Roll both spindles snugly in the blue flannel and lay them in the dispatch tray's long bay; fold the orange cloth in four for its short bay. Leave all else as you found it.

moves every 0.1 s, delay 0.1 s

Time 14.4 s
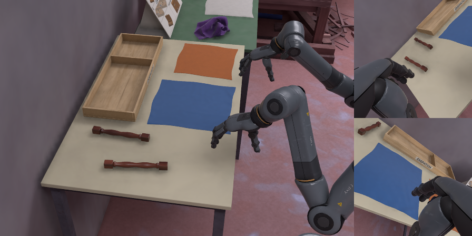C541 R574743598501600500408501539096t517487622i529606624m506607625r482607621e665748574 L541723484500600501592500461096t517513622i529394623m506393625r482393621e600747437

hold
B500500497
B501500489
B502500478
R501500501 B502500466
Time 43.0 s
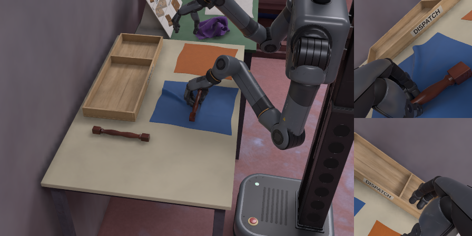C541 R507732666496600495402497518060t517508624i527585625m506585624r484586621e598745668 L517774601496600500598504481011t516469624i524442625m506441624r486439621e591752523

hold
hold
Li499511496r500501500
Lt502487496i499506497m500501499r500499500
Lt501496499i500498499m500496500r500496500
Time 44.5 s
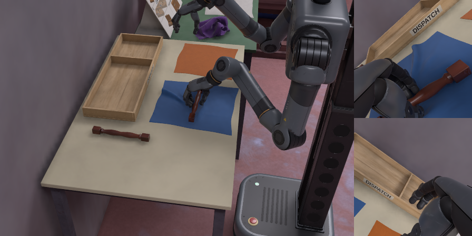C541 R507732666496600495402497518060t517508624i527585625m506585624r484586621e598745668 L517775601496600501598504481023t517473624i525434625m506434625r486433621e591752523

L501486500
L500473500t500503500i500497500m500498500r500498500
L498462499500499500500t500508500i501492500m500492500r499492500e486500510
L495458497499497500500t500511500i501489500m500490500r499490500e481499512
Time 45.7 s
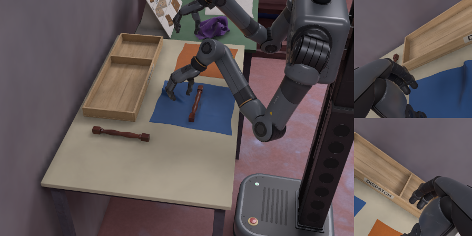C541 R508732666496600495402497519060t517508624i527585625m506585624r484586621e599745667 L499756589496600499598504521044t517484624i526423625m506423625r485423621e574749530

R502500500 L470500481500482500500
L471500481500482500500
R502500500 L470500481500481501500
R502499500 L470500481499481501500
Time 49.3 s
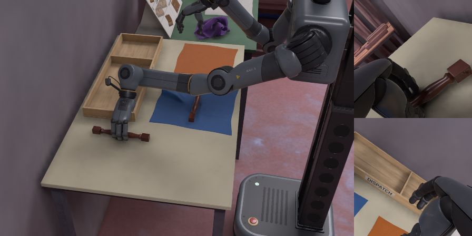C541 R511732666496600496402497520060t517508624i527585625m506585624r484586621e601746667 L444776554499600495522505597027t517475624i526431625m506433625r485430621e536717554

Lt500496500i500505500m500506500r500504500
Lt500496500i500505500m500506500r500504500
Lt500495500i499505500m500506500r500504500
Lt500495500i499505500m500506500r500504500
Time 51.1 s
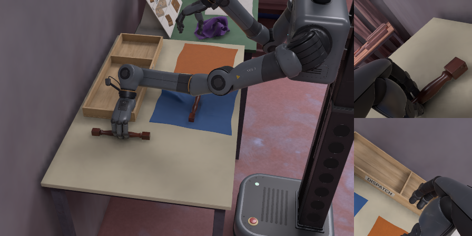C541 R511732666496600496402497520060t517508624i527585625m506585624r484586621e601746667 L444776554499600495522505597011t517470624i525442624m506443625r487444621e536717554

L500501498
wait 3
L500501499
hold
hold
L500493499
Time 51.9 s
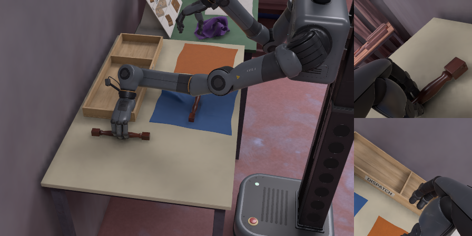C541 R511732666496600496402497520060t517508624i527585625m506585624r484586621e601746667 L444776553499600495522505597011t517470624i525442624m506443625r487444621e536717553

L500483499
L499467500
L501456502500501500500
L507462506500505500500e504509488
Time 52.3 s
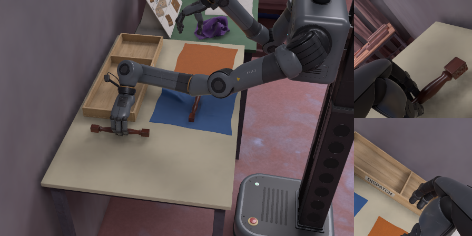C541 R511732666496600496402497520060t517508624i527585625m506585624r484586621e601746667 L444768553499600495522505597011t517470624i525442624m506443625r487443621e536718551

L514477510499510500500t500482495i499507498r500504498
L520492514499514499500
L523500517500517499500
L524503519500518500500
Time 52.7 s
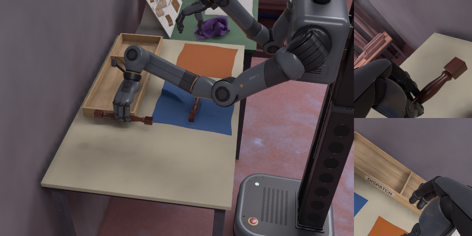C541 R511732666496600496402497520060t517508624i527585625m506585624r484586621e601746667 L449757557498600495535506593011t517470624i525441625m506443625r487444621e541725546

L524503519500518500500
L524503519500518500500
L524503519500518499500
L524503519500518499500
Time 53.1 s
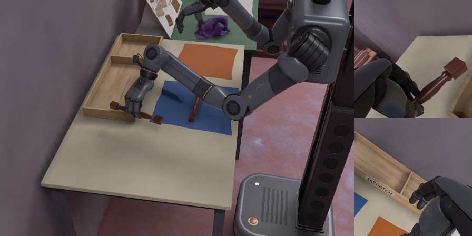C541 R511732666496600496402497520060t517508624i527585625m506585624r484586621e601746667 L460758565496600496559506580011t517470624i525441625m506443625r487444621e551736542

L524503519500518500500e518513487
L524503518500518500500e515510482
L524503518500518499500t499483494m500506497e514509484
L524503518500518499500e515509488
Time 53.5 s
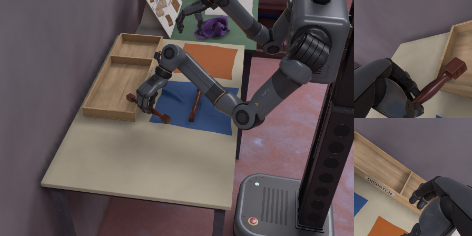C541 R511732666496600496402497520060t517508624i527585625m506585624r484586621e601746667 L470760573495600496579506561011t517470624i525441625m506443625r487444621e559742536

L524503519501518500500e516508489
L524502519501517500500e515507489
L524502518500517500500
L524503518500518499500
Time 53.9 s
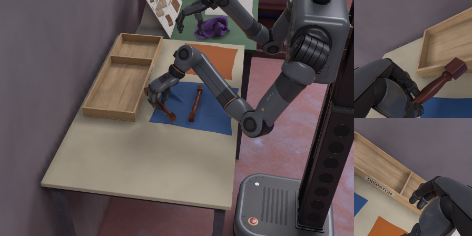C541 R511732666496600496402497520060t517508624i527585625m506585624r484586621e601746667 L481761582495600498592506538011t517470624i525441625m506443625r487444621e566745530

L524503518500518499500
L523503519500518500500
L523503519500518500500
L524503519500518499500
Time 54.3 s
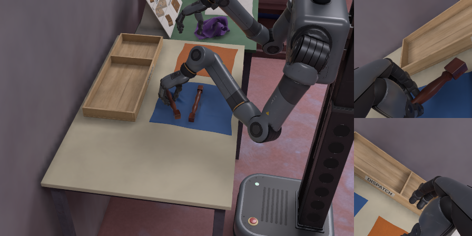C541 R511732666496600496402497520060t517508624i527585625m506585624r484586621e601746667 L491762590494600499599506511011t517470624i525441625m506443625r487444621e571747526

L524503518500518499500
L524503518501518500500
L523504517501517500500e505499488
L518511514500514499500
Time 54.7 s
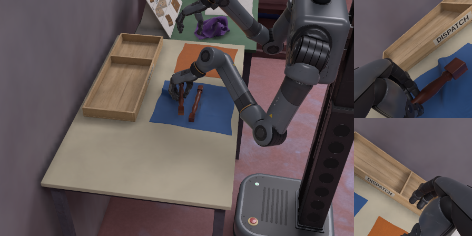C541 R511732666496600496402497520060t517508624i527585625m506585624r484586621e601746667 L502763598494600501599506484011t517470624i525441625m506443625r487444621e575748522

L512518509500509499500
L506514504500504500500
hold
hold
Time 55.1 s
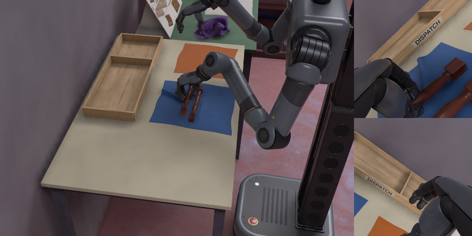C541 R511732666496600496402497520060t517508624i527585625m506585624r484586621e601746667 L507769602495600501595505470011t517470624i525441625m506443625r487444621e577748519

hold
L499508501
L498516501
L499516500t498483495m500506497
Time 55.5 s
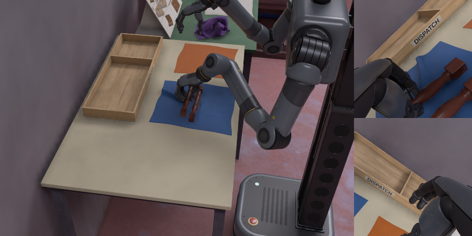C541 R511732666496600496402497520060t517508624i527585625m506585624r484586621e601746667 L507771602495600501595505470011t517470624i525441625m506443625r487444621e577748518

L500511500t499487497i500506498m500505498r500503499
Lt500496499i500502499m500502499r500501500
L500501500t501500500i500499500m500499500r500499500
Lt500501500i500498500m500498500r500499500
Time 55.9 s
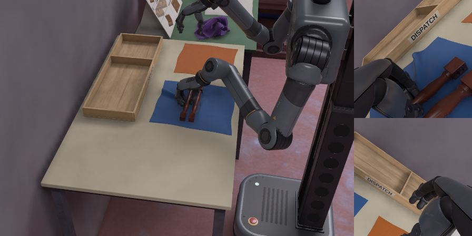C541 R511732666496600496402497520060t517508624i527585625m506585624r484586621e601746667 L507775602495600501595505470012t517471624i525441625m506443625r487443621e578748518

Lt500502500i500498500m500498500r500498500
Lt500502500i500498500m500497500r500497500
Lt500504499i501494500m500493500r499493500
Lm500493500r499492500
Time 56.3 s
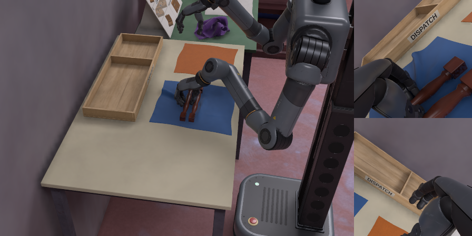C541 R511732666496600496402497520060t517508624i527585625m506585624r484586621e601746667 L507776602495600501595505470017t517473624i525438625m506440625r486441621e578748518

Lt500501500i500497500
Lt499499500i500499500
hold
Lt500498500
L500499500
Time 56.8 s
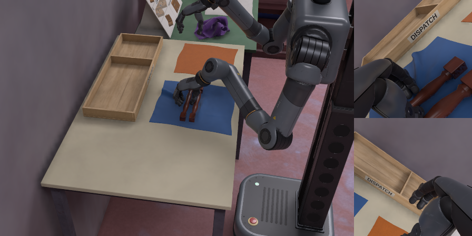C541 R511732666496600496402497520060t517508624i527585625m506585624r484586621e601746667 L507775602495600501595505470023t517474624i525434625m506434625r486433621e578748518

hold
L500498500t500499500
L500493500
L500486500
L500484500
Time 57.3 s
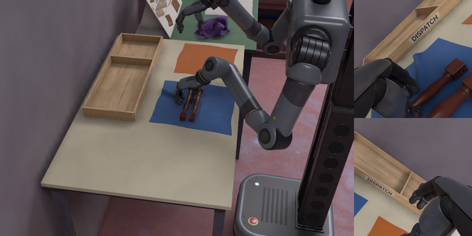C541 R511732666496600496402497520060t517508624i527585625m506585624r484586621e601746667 L507773602495600501595505470022t517473624i525434625m506434625r486433621e578748518

L500483500
L500479500
L500475500
L500483500
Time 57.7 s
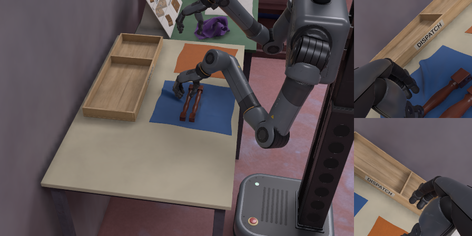C541 R511732666496600496402497520060t517508624i527585625m506585624r484586621e601746667 L507765602495600501595505470022t517472624i525434625m506434625r486433621e576748520

hold
hold
hold
R500497500 L501498500e498496497
R500491500e500491500 L501491500e498489497
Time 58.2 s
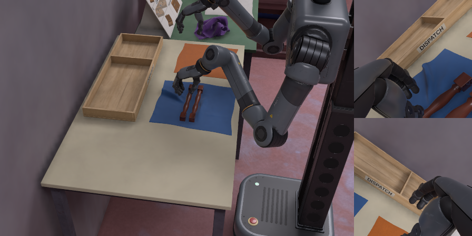C541 R511732666496600496402497520060t517508624i527585625m506585624r484586621e601746667 L507762602495600501595505470022t517472624i525434625m506434625r486433621e575748521

R500483500e500483500 L500483500e499483499
R501477500e499479500 L500478500e500479501
R501477500e500478500 L500477500e500479500
R500481500e502480500 L500481500e501479499
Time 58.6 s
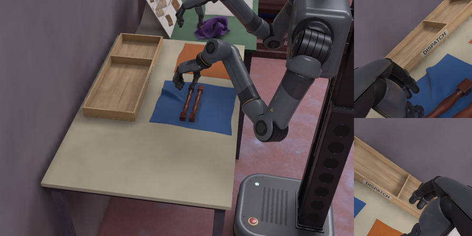C541 R511724666495600496402496520060t517508624i527585625m506585624r484586621e601740667 L507754602495600501595505470022t517472624i525434625m506434625r486433621e574741520

R500489500e502487500 L500489500e501486499
R500497500 L500497500
hold
hold
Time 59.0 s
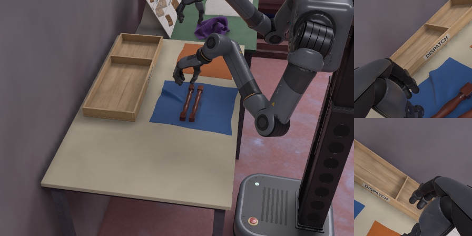C541 R511720666496600496402497520060t517508624i527585625m506585624r484586621e601734667 L507750602495600501595505470022t517472624i525434625m506434625r486433621e574735520

hold
hold
R493516488501500500500t500505500i500495500m500495500r500495500 L490504491500499500500t500506500i501495500m500495500r500495500
R485533476502501500500 L480510481499498500500t500511500i501489500m500489500r499489500
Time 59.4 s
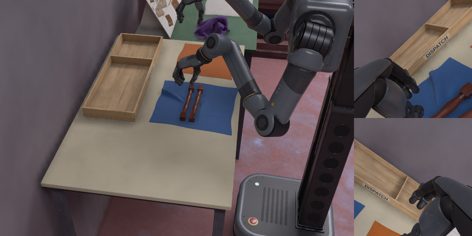C541 R511720665495600496402496520060t517508624i527585625m506585624r484585621e601734667 L507750602495600501595505470022t517473624i525434625m506433625r486433621e574735520

R482540471503501499500i500495500m500495500r500495500 L475513476499498499500t500511500i501489500m500489500
R482540471503500499500t500504500i500497500m500496500r500496500 L475512477499497499500r499493500
R482540472t500504500i500497500m500499500 L476512477498497500500
R483539472502500500500t501517498i499491499m500496499 L477511478498497500500
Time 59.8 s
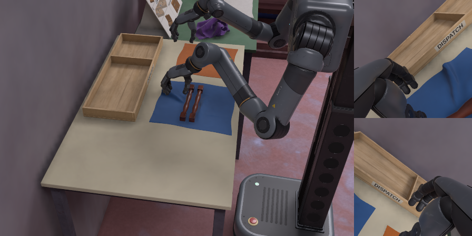C541 R503738653497600500402497521048t517514624i526579625m506579624r485579621e604736663 L496756592496600499596503474045t517484624i526422625m506422625r485422621e573734516

R483538472503500500500t500502500i500498500m500499500 L476511478499497500500
R483538471503500500500t500497500i500502500e493498499 L475512478499497500500
R483539472502500500500e490496503 L476512478499498500500
R484537475502500500500e490498497 L478511480499498500500
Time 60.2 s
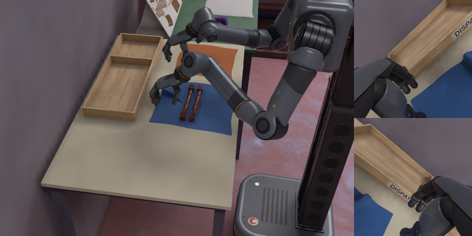C541 R496755641498600504402497521043t517518624i526577625m506578624r485578621e602736660 L485761583497600497597503478046t517484624i526422625m506422625r485422621e571732513

R490522485501500500500 L486506487
R497507495
R501500500
hold
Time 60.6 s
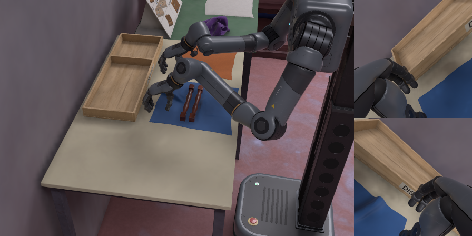C541 R492763635498600506402497521045t517516624i526578625m506578624r485578621e599736658 L480763578497600496598502479046t517484624i526422625m506422625r485422621e570731512

hold
L500501500
R499505500 L500506500
R500513501 L500514500
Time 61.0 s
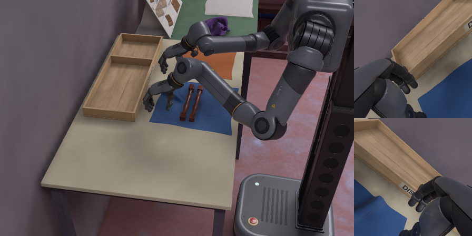C541 R492763636498600506402497521045t517516624i526578625m506578624r485578621e599736658 L480763578497600496598503479046t517484624i526422625m506422625r485422621e570731512

R501519501 L500519501
R500522501 L501522501
R500519500 L500518500
R500512500 L500512500
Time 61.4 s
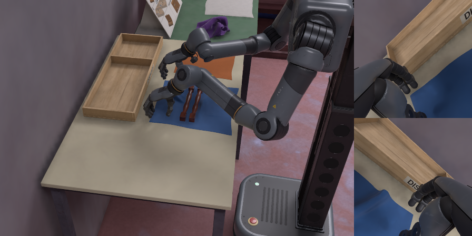C541 R492771636498600506402497521045t517516624i526578625m506578624r485578621e600736658 L481772578497600496598502479046t517484624i526422625m506422625r485422621e571732513

R500506500 L500507500e499499499
R500505500 L500506500
R500505500 L500506500
R500506500 L500507500
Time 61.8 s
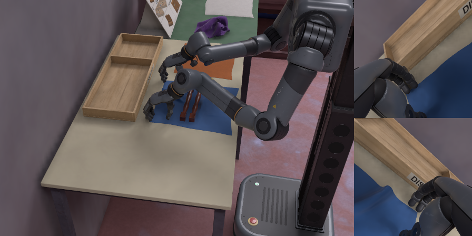C541 R492775636498600506402497521045t517516624i526578625m506578624r485578621e601737658 L481775578497600496598503479046t517484624i526422625m506422625r485422621e572732513

R500504500 L500505500
R500502500
hold
hold
hold
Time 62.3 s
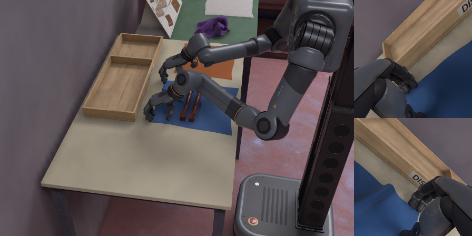C541 R492776636498600506402497521045t517516624i526578625m506578624r485578621e601737658 L481776579497600496598502479046t516485623i526422625m506422625r485422621e572732513

R500502500
R500504500
hold
hold
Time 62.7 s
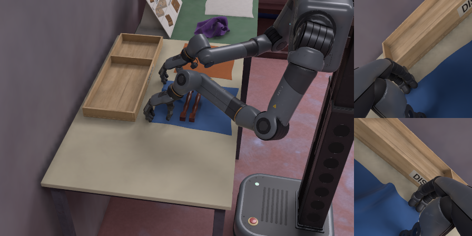C541 R492777636498600506402497521046t517516623i526578625m506578624r485578621e602737658 L481776579497600496598502479046t516485623i526422625m506422625r485422621e572732513

R499503500 L500505499
R499505500t500502500i500497500m500498500r500498500 L500506499499500500500t501497500i500503500m500503500r500503500
Rt500504500i500498500m500499500r501494500 Lt501494500r501506500
Rt501509499i500496500m500498500 Lt501488499i500506499m500504499
R498505501t501514498i500494499m500497499r500496500 L498506500t501482497i499509498m500504498r500505500
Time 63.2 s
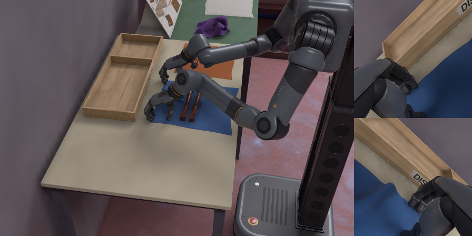C541 R492777636498600505402497521043t517516623i526576625m506576624r485574621e601737657 L481776579497600496598502479043t517483623i526424625m506424625r485426621e571732513

R497505501r500498500 Lm500504499
Rt501513498i500494499m500496499r500497500 L497505500500500501500t502486497i500506499m500504499r500503500
R497504501500500501500t501507499m500496500r500496500 Lt501491498i500504500m500504500r500504500
Rt501508499i500496500m500496500 L499504499500500501500i500503500m500504500r500504500
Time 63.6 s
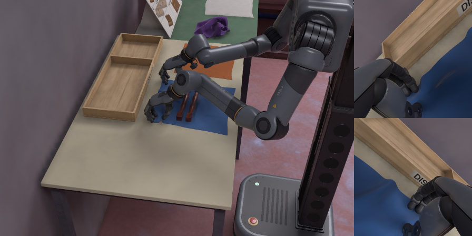C541 R492777636498600505402497521026t517529622i526569624m506573623r485571621e601737657 L480777579496600496598503479019t518466621i525433623m506429623r485430621e571732513

R499503501501500502500t501504500i500497500m500497500r500497500 L499504499500500501500t500496500i500503500m500504500r500504500
Rt501507499i500496500m500497500r500497500 Lt500497500i500504500m500503500r500503500
R498503501t500504500m500497500r500496500 L499503499500499500500t500497500i500504500m500503500r500503500
R498503501500500501500t500506499i500496499m500496500 L499503499500500501500t500496500i500504500m500503500r500503500
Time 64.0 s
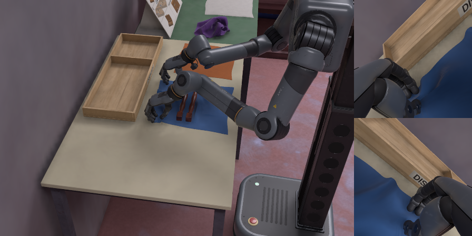C541 R492777636496600506402495520016t518534621i525565624m506568623r486566621e602737658 L480777579494600496598505479010t518462620i525437623m506434623r486435621e572733513

R498503501500500502500t500503500i500498500r500497500 L499503500500500501500i500503500m500503500r500503500
Rt501506499i500496500m500496500r500497500 Lt500496499i500503500m500503500r500503500
R499503501501500501500t501507498i500496499r500497500 L499503499500500501500t501496499i500504500m500504500r500504500
R498503501501500501500t501507498i500495499m500497499r500497500
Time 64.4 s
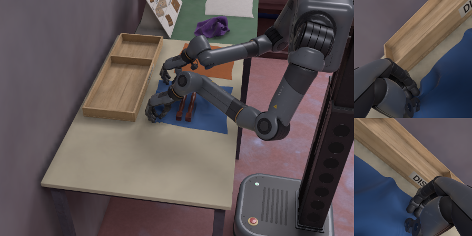C541 R491777636495600506402493520008t518538621i525561623m506564623r486563621e602737658 L479777579493600497598506479002t518458620i525441623m506437623r486438621e572733513

Rm500497500r500497500 Lt500497500i500503500m500503500r500503500
R499501501500500501500t500503500i500498500m500497500 L500503499500500500500t500497499i500503499m500503499r500503500
Ri500498500r500498500 Lt500496499
R500501501500501501500t500502500i500497500m500498500r500498500 L500503499i500503499r500502500
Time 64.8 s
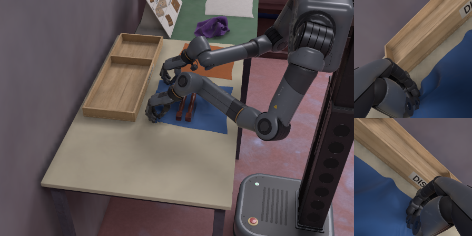C541 R490778636493600506402492520000t518544620i524557622m506560623r486559621e602737658 L479777579491600498597508479000t518456620i524443623m506441623r486442621e573733513

R500500500t500503499m500497499r500497500 L500502499m500501500
R499500500500500500500i500497499
R499499500t500504499i500496499m500498500r500498500 L500501499t501497499i500504499m500501500r500501500
Lm500501500
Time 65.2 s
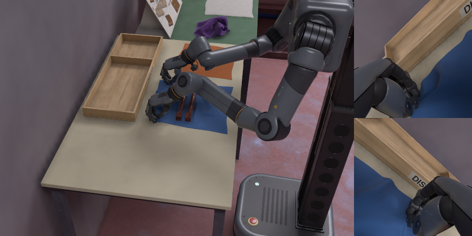C541 R490778636493600507403491521000t518544620i524556623m506557623r487556621e603737658 L479777579491600497597508479000t517455620i524443623m506442623r487444621e573733513

Rm500499500
Rt501504499i500496499m500498500r500498500 Lt501496499m500501500
Rt499492504i500503502m500501502r500497500 Lr500501500
Rt499494504i500500502m500498502r500496500 Li500504499
Rt499497503i500498501m500497501 Lm500501500
Rt500501501i499494500m500495500r501494500 Li500505499
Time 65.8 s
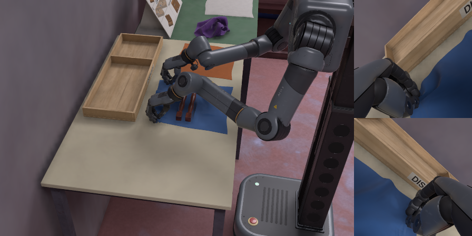C541 R490777636492599507403491521000t517542622i524558625m506557625r487553621e602737658 L479777579491600497597508479000t517455620i524444623m506444623r487445621e573733513

R501501500t500503501i499494500m500494500 L500500500
R503495500t500504500i499493499m500495500 L502494499500500501500r500501500
R504491499500500501500i500495499m500499500 L504491499t501497499
Rt501509497i499492497m500496498 L503493499500500501500m500501500
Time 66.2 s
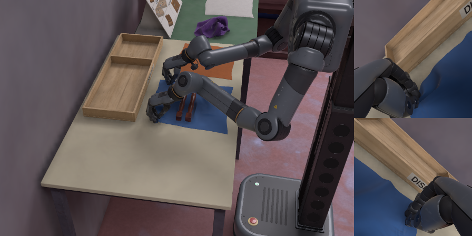C541 R491776636493600506403491521000t517542624i524553626m506551626r487548621e603737658 L479776579491600497597508479000t517454620i524445623m506444623r487445621e573733512

R501498500t502515494i499489496m500495497
Rt502517494i499488496m500494497 Lt500507504i500499502m500500502r500504500
Rt501500499i500499499m500500499r500504500 Lt500505504i500501502m500502502r501506500
R500500500t501499500i500500499m500501500 L500500500t500503503i500503501m500503501r500502499
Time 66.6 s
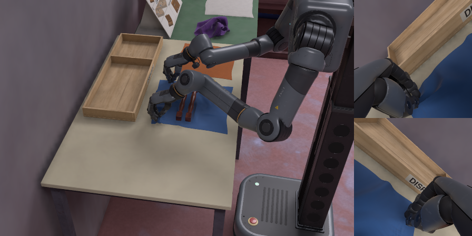C541 R491775636491599507403490521000t516543624i524551625m506551625r487547621e604737658 L480774578490599497597509479000t517456621i524444624m506445623r487447621e574733512

Rt501500499i500501500 Lt500501500m500501500
Rt500501499i500502500 Lt500493498i500506498m500502499r500498500
Rt500502499i500502500 Lt501488496i499508497m500503498
Rt501504499i500501500m500499500 Lt502486495i499508496m500504498
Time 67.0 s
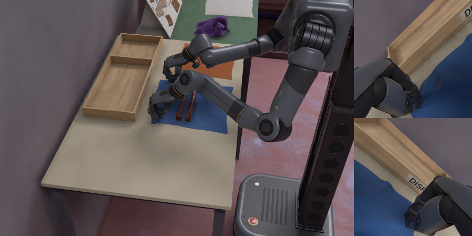C541 R491775636491599507403490521000t516539624i524550625m506551625r487551621e604737658 L480774578490599497597509479000t517459623i524447625m506447624r487449621e574733512

R503494499 L502494500500500501500t501493498i500505498m500502499
R506486499501500501500m500499499 L505486499t501498499i500502499m500501500
R505487499t501503499i500502500 L505487499500499501500t501499499
hold
